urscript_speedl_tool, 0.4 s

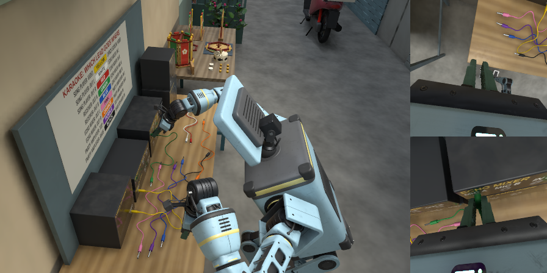R -221 1010 1347, -60 80 5, 8 1 100, 12. L -29 875 639, -24 97 2, 9 0 100, 12. Base. Camera 1934, 2 60 80, 100 -4 0

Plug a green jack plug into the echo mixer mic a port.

speedl(in_tool([-0.010, 0.000, -0.007, 0.00, 0.00, 0.00]), a=5) # right
rq_move(194) # right
speedl(in_tool([0.000, 0.000, 0.000, 0.00, 0.00, 0.00]), a=5) # left
rq_move(228) # left
set_base([0.001, 0.000, 0.002])
